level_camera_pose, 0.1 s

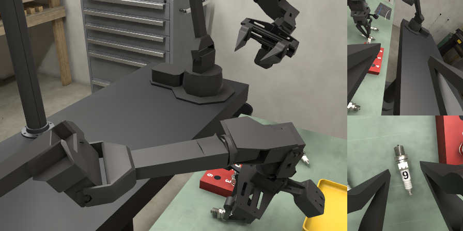R 114 484 494, -30 92 24, 38 -12 92, 42. L 181 284 795, -63 25 -74, -78 -24 58, 66. Camera 514, 0 49 87, 100 0 0
R528621373470592524538488592042 L545571449437525426422476558066

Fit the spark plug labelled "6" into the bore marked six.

R528623374469592524538488592042 L545571449437525426422475558066
